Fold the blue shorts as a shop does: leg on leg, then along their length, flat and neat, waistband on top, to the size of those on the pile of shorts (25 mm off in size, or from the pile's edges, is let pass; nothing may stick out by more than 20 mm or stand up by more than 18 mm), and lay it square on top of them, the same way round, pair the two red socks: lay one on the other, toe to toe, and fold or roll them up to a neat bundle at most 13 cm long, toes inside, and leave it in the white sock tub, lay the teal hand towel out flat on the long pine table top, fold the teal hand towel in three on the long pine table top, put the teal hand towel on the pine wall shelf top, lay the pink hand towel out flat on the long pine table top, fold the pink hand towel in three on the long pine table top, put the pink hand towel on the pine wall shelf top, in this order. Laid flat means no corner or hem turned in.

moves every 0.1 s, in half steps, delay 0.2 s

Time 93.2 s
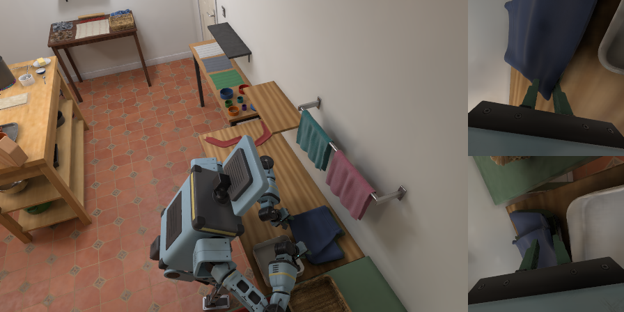C547 R575877423563575521429566476028e522838336 L560878473566572522432569476028e530832538

R495474497496500512500 L488474496495500513500e499450502
R498474499495500518500 L490474497492500519500e496454507
R499478502494500520500 L494476499493500521500e495466513
R499480502492500519500 L494476499492500523500
R499478502492498519500 L495476497492500523500
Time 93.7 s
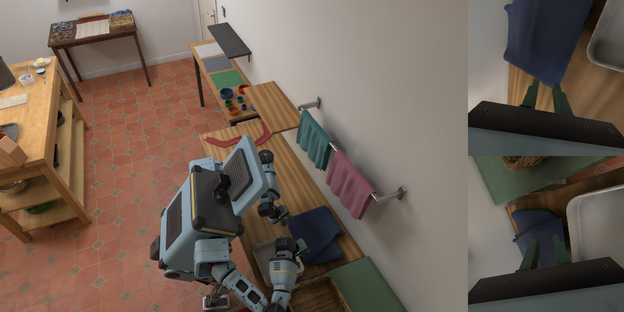C547 R574871422554582519422557474028e524833338 L557872472556581519424559474027e530820539

R498480499494498520500 L496480498492500523500
R498484499493500517500 L498484499492500519500
R500490500495500513500 L500488500493500512500
hold
R501498498 L500498500
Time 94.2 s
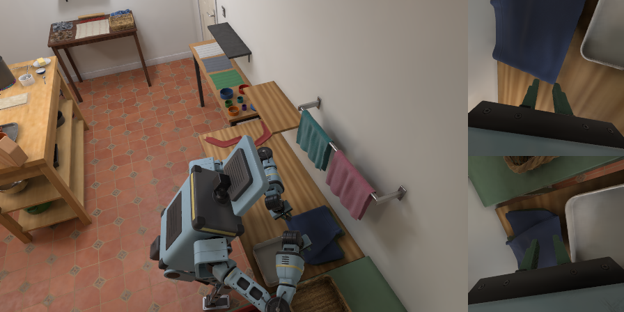C547 R573867423540591514414542470028e528829342 L557867472540591514414542470027e529818542

L498500499502500501500
L500500500
L500500500500500500500
R503500504 L502500501
R512502511498500504500 L512502507498500504500
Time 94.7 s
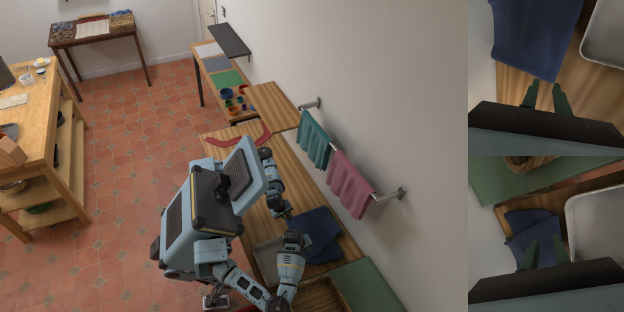C547 R574866422539591514414542470028e528829342 L557867472539591514414542471027e529818541

R524504519496500507497 L527504512496500507497
R535506532497500510500 L543508518497500510500
R543510538496500512497 L551510523496500512500
R548514539495500513500e535494559 L554514522493500512500
R546516538495500513500 L552516521493500512497
